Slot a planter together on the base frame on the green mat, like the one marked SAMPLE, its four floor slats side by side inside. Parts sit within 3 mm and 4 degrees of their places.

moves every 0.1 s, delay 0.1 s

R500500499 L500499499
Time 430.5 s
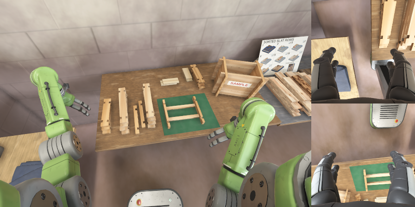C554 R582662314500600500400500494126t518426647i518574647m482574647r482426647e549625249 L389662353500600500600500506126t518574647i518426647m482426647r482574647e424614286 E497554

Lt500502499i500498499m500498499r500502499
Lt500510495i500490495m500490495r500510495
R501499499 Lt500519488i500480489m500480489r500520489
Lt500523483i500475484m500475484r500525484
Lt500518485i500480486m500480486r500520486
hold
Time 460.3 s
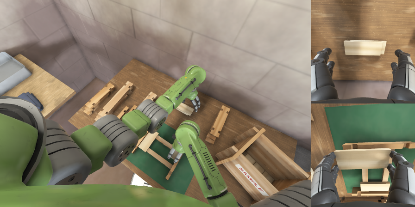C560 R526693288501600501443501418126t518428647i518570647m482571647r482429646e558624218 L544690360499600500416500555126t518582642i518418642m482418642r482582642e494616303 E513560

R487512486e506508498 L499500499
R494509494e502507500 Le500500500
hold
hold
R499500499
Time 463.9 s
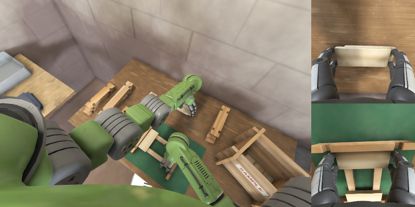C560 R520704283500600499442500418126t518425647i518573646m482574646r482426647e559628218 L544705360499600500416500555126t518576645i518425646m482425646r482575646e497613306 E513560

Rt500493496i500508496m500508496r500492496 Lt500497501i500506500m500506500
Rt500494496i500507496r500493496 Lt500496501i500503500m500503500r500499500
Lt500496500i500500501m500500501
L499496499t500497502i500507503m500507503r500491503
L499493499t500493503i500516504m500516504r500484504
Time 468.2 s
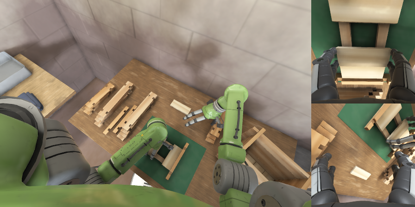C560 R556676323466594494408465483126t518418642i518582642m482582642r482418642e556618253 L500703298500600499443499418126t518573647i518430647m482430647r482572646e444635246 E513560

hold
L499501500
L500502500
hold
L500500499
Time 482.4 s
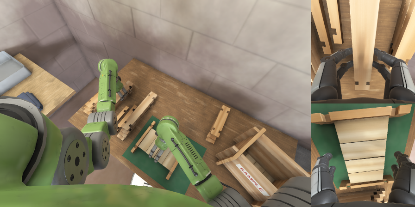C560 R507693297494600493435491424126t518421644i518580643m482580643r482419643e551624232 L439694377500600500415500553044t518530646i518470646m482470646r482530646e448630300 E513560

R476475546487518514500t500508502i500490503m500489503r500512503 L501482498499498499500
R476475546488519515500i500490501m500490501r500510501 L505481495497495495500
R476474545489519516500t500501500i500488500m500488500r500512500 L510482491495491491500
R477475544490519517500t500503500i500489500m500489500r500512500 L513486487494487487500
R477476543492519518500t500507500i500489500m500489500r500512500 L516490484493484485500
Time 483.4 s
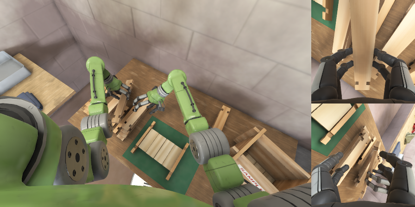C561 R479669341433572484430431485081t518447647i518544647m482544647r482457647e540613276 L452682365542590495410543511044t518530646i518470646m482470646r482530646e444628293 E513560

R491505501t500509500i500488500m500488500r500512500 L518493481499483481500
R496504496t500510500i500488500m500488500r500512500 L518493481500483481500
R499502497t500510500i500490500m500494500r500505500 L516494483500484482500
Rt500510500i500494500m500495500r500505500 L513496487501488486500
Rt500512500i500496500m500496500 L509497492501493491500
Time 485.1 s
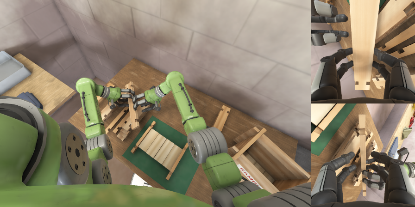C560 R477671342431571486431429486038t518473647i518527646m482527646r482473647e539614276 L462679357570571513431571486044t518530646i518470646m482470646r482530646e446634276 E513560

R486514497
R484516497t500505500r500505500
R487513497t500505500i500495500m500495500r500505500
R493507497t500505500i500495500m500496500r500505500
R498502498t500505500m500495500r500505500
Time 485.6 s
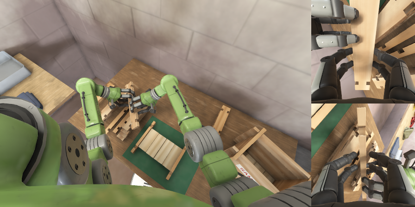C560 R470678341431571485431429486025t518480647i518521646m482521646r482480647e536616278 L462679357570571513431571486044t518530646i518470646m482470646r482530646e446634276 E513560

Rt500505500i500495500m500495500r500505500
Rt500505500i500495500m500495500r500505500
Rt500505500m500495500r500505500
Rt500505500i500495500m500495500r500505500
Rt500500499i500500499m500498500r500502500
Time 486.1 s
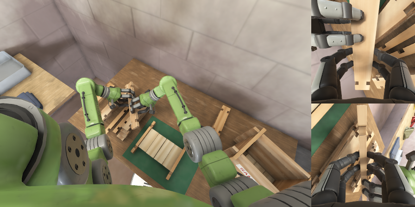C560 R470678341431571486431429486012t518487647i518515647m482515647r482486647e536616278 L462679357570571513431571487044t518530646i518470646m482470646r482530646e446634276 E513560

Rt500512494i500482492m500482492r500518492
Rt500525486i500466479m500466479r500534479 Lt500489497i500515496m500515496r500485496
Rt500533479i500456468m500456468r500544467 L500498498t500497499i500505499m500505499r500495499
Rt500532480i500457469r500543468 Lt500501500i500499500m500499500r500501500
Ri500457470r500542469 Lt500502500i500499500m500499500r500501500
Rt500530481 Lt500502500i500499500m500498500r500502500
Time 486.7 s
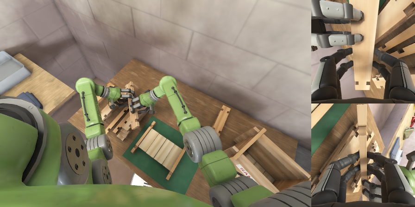C560 R470678341431571486431429486008t518489645i518513645m482513646r482489646e536616278 L462679357570571513431571486048t518532646i518468646m482468646r482532646e446634276 E513560

L497496498t500502500i500498500m500498500r500502500
R502499498501500500500 L494492497t500505500i500495500m500495500r500506500
R507499493501498498500 L488487497500501501500t500506500i500494500m500494500r500506500
R514499487502494494500 L483484498500503503500
R524500476503489489500 L481487503499507508500
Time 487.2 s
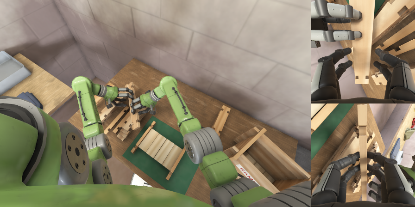C560 R472678339433572485429431484008t518489645i518513645m482513646r482489646e537616277 L458675356569571513430570487058t518537646i518463646m482463646r482537646e445633276 E513560

R533501467505485486500 L483494508498512513500
R539502462506482484500 L485500513498516517500
R542502460507481482500 L486503515500519520500
R543503460508481482500 L486504516501519521500
R544504462509481483500 L487505515503519521500
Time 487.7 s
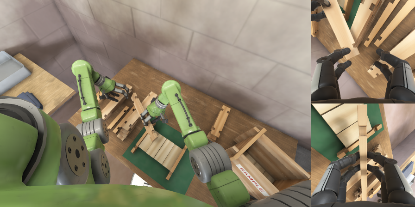C560 R490679322460589479422455457008t518489645i518513645m482513646r482489646e540617264 L449675362549587496413549506061t518538646i518462646m482462646r482538646e442627289 E513560

R547505467510480484500 L487505514505519521500
R549506471511480485500 L487505514506519520500
R551508473512481485500 L487506514507519520500
R549509475513482487500 L487507513508519519500
R541509480511485490500 L489510510508516516500
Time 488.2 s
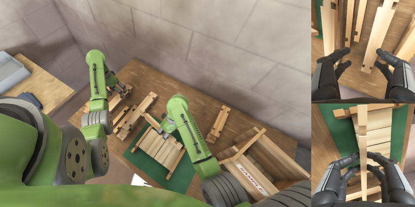C560 R515683308491599491433487427008t518489645i518513645m482513646r482489646e547620243 L440679370514599493410516540061t518539646i518461646m482462646r482538646e445626298 E513560

R530509485508489492500e510513471 L492511507507511511500e505506497
R516509492504494495500 L496511504504506506500
R506509496 L499509501502502503500
R501507499 L500505500
R500505499
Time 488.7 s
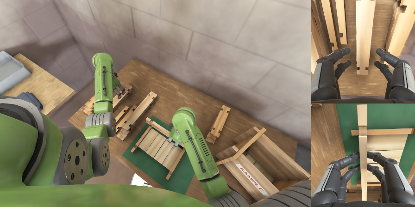C560 R526688303500600499443500418008t518489645i518513645m482513646r482489646e551625230 L437684373500600499415500553061t518538646i518461646m482462646r482538646e448629298 E513560

hold
L501499498
hold
hold
hold
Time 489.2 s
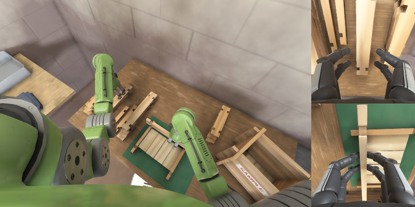C560 R526689303500600499443500418008t518489645i518513645m482513646r482489646e551625230 L437684373500600500415500553061t518538646i518461646m482462646r482538646e448629297 E513560

hold
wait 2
R500501500 L500504498500501500500
R500503501 L499511498
R500505501 L499520498500501500500
R500506500 L500526499501501500500
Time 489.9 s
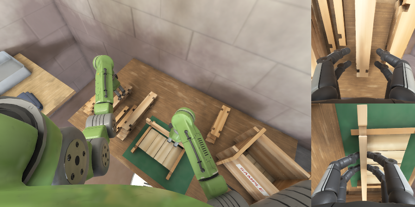C560 R526690304500600499443500418008t518489645i518513645m482513646r482489646e551625231 L437687373500600500416500554061t518539646i518461646m482462646r482538646e448630297 E513560

R500507499 L500526499
R500507499 L500520499
R500506498 L500513498
R500504498 L500507498
R500502498 L500502499
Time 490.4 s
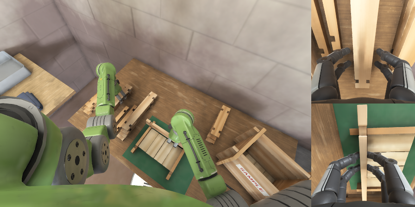C560 R526694304500600499443500418008t518489645i518513645m482513646r482489646e551626231 L437698373500600500416500554061t518538646i518461646m482462646r482538646e448632296 E513560

R500502498
R500503498 L501499499
R500505498
R500507498
R500508499
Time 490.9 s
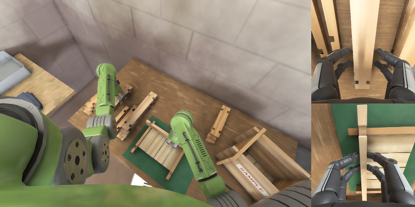C560 R525696303500600499443500418008t518489645i518513645m482513646r482489646e551627231 L437698373500600500416500554061t518538646i518461646m482462646r482538646e448632296 E513560

R501505499
hold
hold
Rt500523488i500466480m500465479r500534479 Lt500497500i500503500m500503500r500497500
Rt500508497i500487495m500487495r500513495 L501500499t500495500i500505500m500505500r500495500
Rt500499500i500500501m500500501r500500501
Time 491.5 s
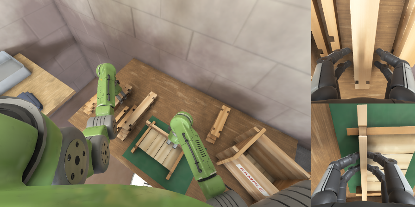C560 R526697303500600499443500418008t518489645i518513645m482513646r482489646e551628231 L437699373500600500416500554059t518537646i518462646m482462646r482537646e448632296 E513560

R501498499t500499500i500501500m500501500r500499500 Lt500495500i500505500m500505500r500495500
R501495499t500499499i500501499m500501499r500499499 L500499499t500495500i500505500m500505500r500495500
R500491499t500499499i500501499m500502499r500499499 Lt500495500i500505500m500505500r500495500
R500483499t500495499i500505499m500505499r500494499 Lt500495500i500505500m500505500r500495500
R498475501499501501500t500487500i500513500m500512500r500486500 Lt500498500i500504500m500503500r500497500
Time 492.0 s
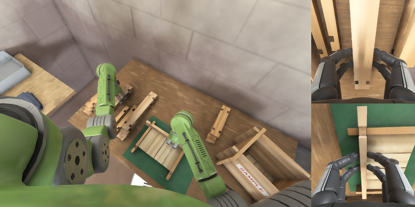C560 R526695303500600499443500418014t518486645i518516646m482516646r482486646e551627231 L437699373500600500416500554047t518531647i518468647m482468646r482531646e448632296 E513560

R491474508496504503500t500488501i500512501m500510501r500488500 L500496499t500493499i500511498m500511498r500489498
R483477516493509505500t500492501i500507501 L500493499t500487496i500519495m500519495r500481495
R474480524490513509500 L501486499t500485496i500521494m500521494r500479494
R468483529488516511500 L502481498499499499500r500480494
R466484532487517513500 L506479496497495495500
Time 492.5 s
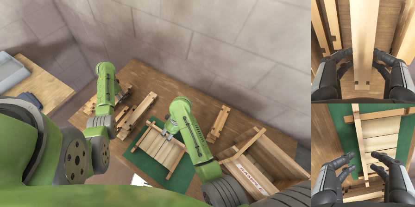C560 R515683312488598487430482430037t518473646i518527646m482526647r482473646e546621247 L437694373500600500416500554044t518530646i518470647m482470646r482530646e448631296 E513560

R466484532488517514500 L510480494495490491500
R467483531490518515500 L514484490493486488500
R466484530491518516500 L518488487492484485500
R466484529492518517500 L520490485493483483500
R467485529493518517500 L519489485494482482500
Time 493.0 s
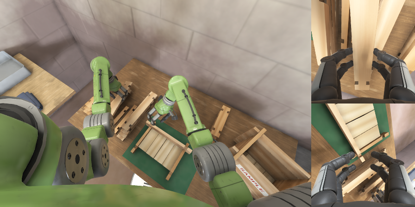C560 R496674328457588477422452460037t518473646i518527646m482526647r482473646e542614267 L445687368523597493408524532044t518530646i518470646m482470646r482530646e446628296 E513560

R467485529494518517500 L519490485495482481500
R468487528495518517500 L520490485495482481500
R471493522497514514500 L520491485497482481500
R476500514499510510500 L520491485498482481500
R483504505501506505500 L519491485500482481500
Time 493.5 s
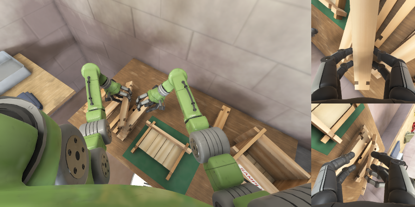C560 R480669341434573483429431484037t518473646i518527646m482526647r482473646e540613276 L455682361551586499414551503044t518530647i518470646m482470646r482530646e444629289 E513560

R491506499501503502500 L519491486501484482500
R496504497501501501500 L515493488501488486500
L510495492501492491500
L505498497501496495500
L502499499
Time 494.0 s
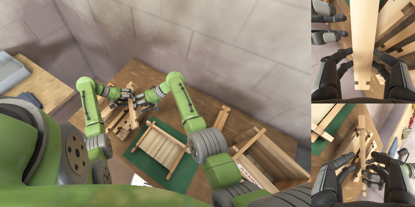C560 R476671342431571486431429486037t518473646i518527646m482526647r482473646e539614277 L462679357569571513430570487044t518530647i518470646m482470646r482530646e446633277 E513560

R501500500
hold
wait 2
L501499498
hold
hold
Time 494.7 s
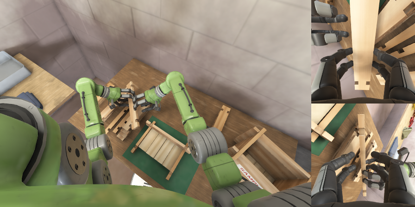C560 R477671342431571486431429486037t518473646i518527646m482526647r482473646e539614276 L462679357569571514431571487044t518530647i518470646m482470646r482530646e446633276 E513560

hold
R493507497t500504500i500495500m500495500r500504500
R486515496501500500500 L501499498
R484517496t500504500m500495500
R488513497501500500500t500504500i500495500m500495500r500504500
R494506498t500504500i500496500m500495500
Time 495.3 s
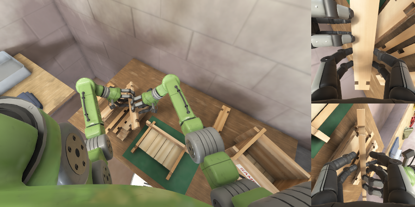C560 R471677341431571486431429486029t518477646i518522646m482522647r482477646e537616277 L462679357569571514431571487044t518530647i518470646m482470646r482530646e446633276 E513560

R498502498t500504501i500496501m500495500r500504501
Rt500504501i500495501m500495500r500504501
Rt500504500i500495500m500495500r500504500
Rt500506500i500494500m500495500r500505500
Rt500506500i500493500m500495500r500506500
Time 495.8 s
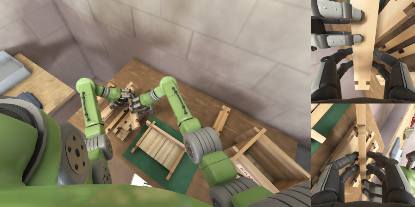C560 R470678341431571487431429486016t518484647i518516647m482515647r482482647e536616277 L462679357569571514431571487044t518530647i518470646m482470646r482530646e446633276 E513560

Rt500503500i500494500m500499500
Rt500500499i500499499r500505500
Rt500510496i500487494m500487495r500511496 Lt500490497i500515496m500515496r500486496
Rt500523489i500469483m500469484r500528485 Lt500497499i500505499m500505499r500495499
R501499498t500533481i500456469m500456469r500542471 L500498499t500501500i500499500m500499500r500501500
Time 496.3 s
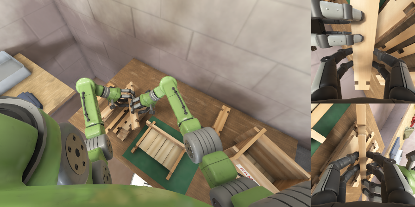C560 R470678341431571487431429486010t518486647i518513647m482513647r482486647e536616277 L462679357569571514431571487044t518530646i518470646m482470646r482530646e446633276 E513560

Rt500534479i500454466m500455466r500544468 Lt500501500i500499500r500501500
Rr500543468 L499498499t500502500i500498500m500498500r500502500
L497496498t500502500i500498500m500498500r500502500
R502499498 L494493497t500506500i500495500m500495500r500505500
R505499492501498497500 L488488497500500501500t500506500i500494500m500494500r500506500
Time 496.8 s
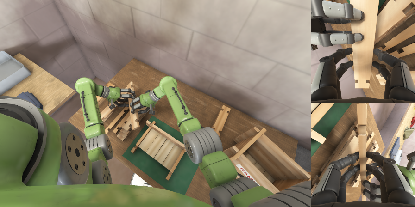C560 R470678340431571486431429486008t518488646i518512647m482512646r482488646e536616277 L461678357569571514431571487050t518533647i518467647m482467646r482533646e446633276 E513560

R511499482502494494500 L481484497499502502500
R519500467504489490500 L473487499499506505500
R526501454505485486500 L466492503499511510500i500499500m500499500
R530502447506483483500 L461498506499515514500
R531502445507481483500 L457502508499518517500
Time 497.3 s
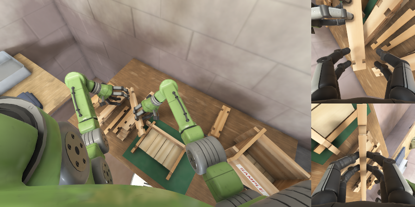C560 R477679328443580482424440473008t518488646i518512647m482512646r482488646e538617267 L450673356565576508425566492061t518538646i518461647m482461646r482538646e442629281 E513560

R530503444507481483500 L456504508500519518500
R529504442508481483500 L456504509502519519500
R527505440510481484500 L456504508503518519500
R525507438511481485500 L456505507504519519500
R522508438511481486500 L457505507506519518500
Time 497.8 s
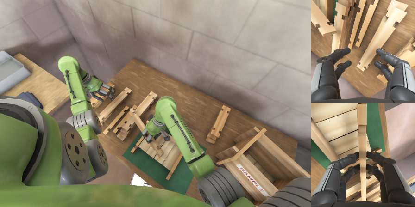C560 R495681297479597485426474438008t518488646i518512647m482512646r482488646e548618237 L424676361536593491410538523061t518538647i518461647m482461646r482538646e434622298 E513560

R521508440511482487500e534504459 L457505507507519518500e498504505
R518508451510485489500 L457505507508519518500
R514509464508489493500 L459506507509518516500
R508510480504494496500 L466509506508514513500
R503510492 L475512504506510510500
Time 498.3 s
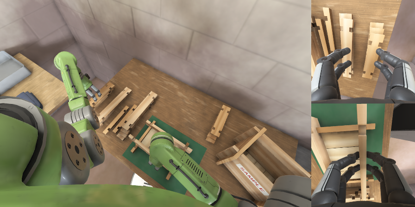C560 R504685275499600499441499419008t518488646i518512647m482512646r482488646e561619224 L403678365509599494415511552061t518538647i518461647m482461646r482538646e431624300 E513560

R500507498 L487511501504506506500
R500504498 L496508500
R501502498
L502501499
hold
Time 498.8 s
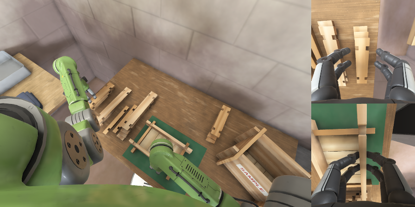C560 R504688273500600500442500418008t518488646i518512647m482512646r482488646e563619223 L396683366500600499420500560061t518538647i518461647m482461646r482538646e431627298 E513560

Re501519499 Le501506499
hold
hold
R500499499500499500500
hold
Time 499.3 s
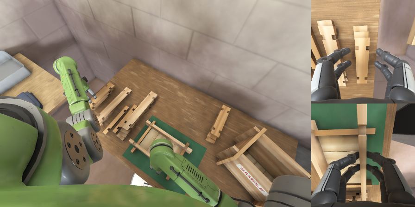C560 R504688273500600500442500418008t518488646i518512647m482512646r482488646e563624223 L396684367500600500420500560061t518538647i518461647m482461646r482538646e431627298 E513560

hold
hold
R499502498 L500503497
R498504497500499500500 L500508494
R498505497 L500518494500499500500
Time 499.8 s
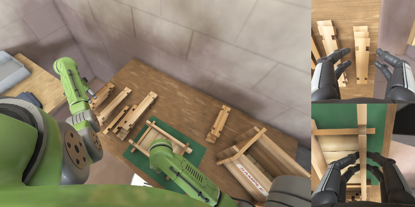C560 R504689272500600500443500418008t518488646i518512647m482512646r482488646e563624223 L395685366500600500420500560061t518538647i518461647m482461646r482538646e431628298 E513560

R499506498 L500525495
R500508498 L501526497
R501508499 L501523498
R502506499 L501515499
R501504500 L500507499
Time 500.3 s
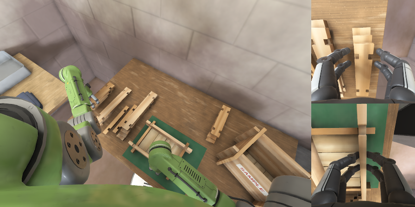C560 R503693272501600499444500417008t518488646i518512647m482512646r482488646e563625223 L396697365500600499420501560061t518538647i518461647m482461646r482538646e432630297 E513560

R501502500 L501502499
R501502500
R501503500
R501504500
R501507499
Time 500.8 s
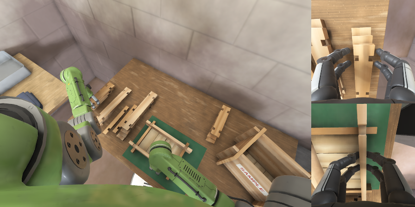C560 R504695273500600499444500417008t519488646i518512647m482512646r482488646e562626224 L396698365500600500420500560061t518538647i518461647m482461646r482538646e432630297 E513560

R501509499
hold
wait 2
Rt500525487i500463477m500464478r500534479 Lt500497500i500503500m500503500r500497500
Rt500509496i500486494m500486494r500513494 L501500499t500495500i500505500m500505500r500495500
Rt500499500i500500501m500500501r500500501 Lt500495500
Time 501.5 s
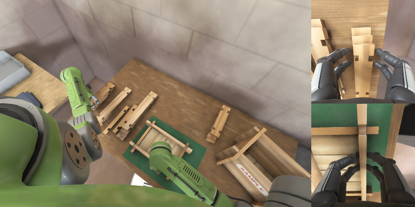C560 R504697273500600499444500417008t519488646i518512647m482512646r482487646e563627223 L396698365500600500420500560059t518537647i518462647m482462646r482537646e432630297 E513560

R500498499t500499500i500501500m500501500r500499500 Lt500495500i500505500m500505500r500495500
R500495499t500499500i500502500m500502500r500499500 L500499499t500495500i500505500m500505500r500495500
R501490499t500499499i500502499m500502499r500499499 Lt500495500i500505500m500505500r500495500
R501482501500501500500t500495499i500506499m500506499r500495499 Lt500495500i500505500m500505500r500495500
R499475506499502501500t500489499i500512499m500511499r500489499 Lt500497499i500506499m500505499r500495499
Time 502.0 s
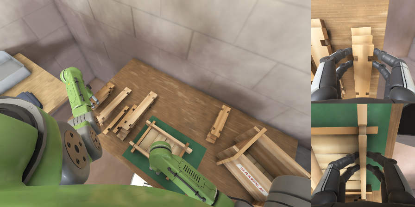C560 R504694273500600500444500417014t519485646i518515647m482515647r482484647e563626223 L395698365500600500420500560047t518531647i518468647m482468647r482531647e432630297 E513560

R496475520496507503500t500489500m500511500r500489500 Lt500491498i500515497m500514497r500486497
R493478536493513505500 Lt500484495i500523493m500523493r500478493
R490482550491519508500 L500496499t500483495i500525493m500524493r500476493
R488485558491521510500 L501492499i500524493
R488487562491523511500 L503484499500500499500
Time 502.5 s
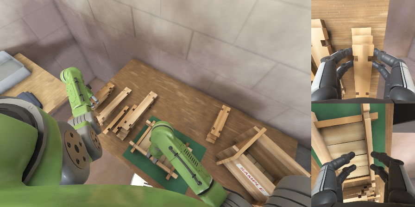C560 R500683289490599490428486432037t519473646i518527646m482526647r482473646e549624235 L395698365500600500420500560044t518529646i518470646m482470646r482530646e432630297 E513560

R488486562492523512500 L509478498499499498500
R489486561493523513500 L523477495496496494500
R489486560495523514500 L540480492492493489500
R488487560496523514500 L553484490490491484500
R487487560497523514500 L560487489489489482500e507496504
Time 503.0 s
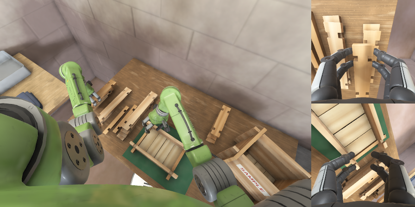C560 R493676321463592485414460469038t519473646i518527646m482526647r482473646e542619260 L407688362510599493416512554044t518529646i518470646m482470646r482530646e435628297 E513560

R487487560498524515500 L563489488489489480500e508496502
R487487560500524515500 L562488488490489480500e508496499
R487487559501523515500e500498529 L563488487490489479500e504497499
R487490555502522514500 L563489487491489479500
R486495546503519512500 L562490487492489479500
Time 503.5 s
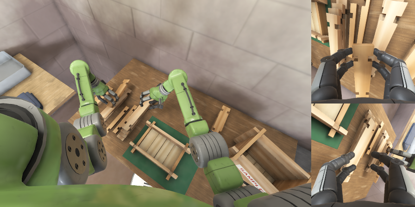C560 R485670353438578502422438505038t519473646i518527646m482526647r482473646e541617278 L440683356544588482418548532044t518529646i518470646m482470646r482530646e440629294 E513560

R485500535503515509500 L559490487494489479500
R487504519503509505500 L546492489495492483500
R490506506 L531494492497495488500
R494505499 L516496496
hold
